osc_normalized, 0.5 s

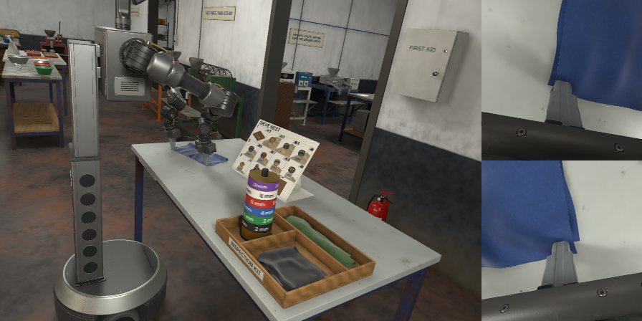R 469 -34 15, 19 8 -98, 38 -92 -1, 0. L 369 233 15, 20 7 -98, 34 -94 0, 0. Base. Camera -227 -1581 654, 47 81 -34, 88 -46 12

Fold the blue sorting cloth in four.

[0.054, -0.015, 0.000, -0.009, 0.001, 0.068, 1.00, 0.010, 0.025, 0.000, -0.006, 0.000, -0.035, 1.00, 0.000, 0.000, 0.000]
